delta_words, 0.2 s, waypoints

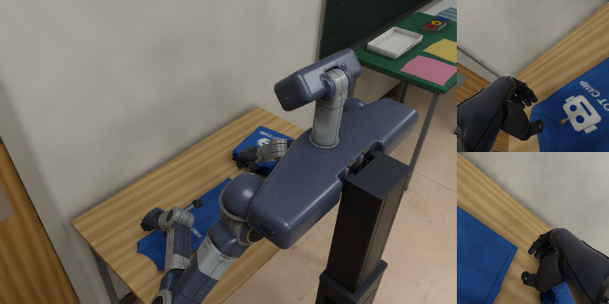R 39 1141 1227, -12 99 12, -70 -17 69, 35, tips 15 22 124, 21 72 125, 4 72 125, -12 72 122, -28 74 109. L -265 1142 933, -13 98 12, 70 18 -69, 35, tips 15 -22 124, 21 -72 126, 4 -72 125, -13 -73 122, -28 -75 109. Base. Camera 1244, -2 65 76, 100 3 0

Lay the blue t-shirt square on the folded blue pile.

R up 1 near 1 tipaway 0 close 1t500501500i500500500m500500500r500500500l500500500 L up 1 near 1 tipaway 0 close 1t500500500m500500500l500500500 B535488500
